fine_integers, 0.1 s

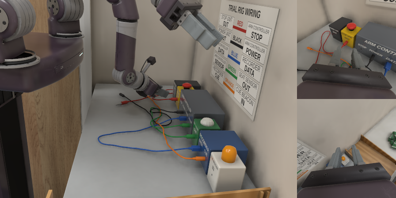R 536 -253 388, 73 -37 -57, -45 -89 1, 34. L 437 202 94, 59 66 -46, 65 -73 -22, 34. Base. Camera 451 -835 483, -6 92 -38, 99 9 6
53641,-25291,38759,25350,-5959,13272,3392,43701,20204,9429,-22005,-6822,-11962,3371,0,0,0

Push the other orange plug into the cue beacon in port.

53619,-25293,38766,25351,-5965,13280,3392,41889,24092,9233,-20087,-9846,-11097,3371,-3,-3,0
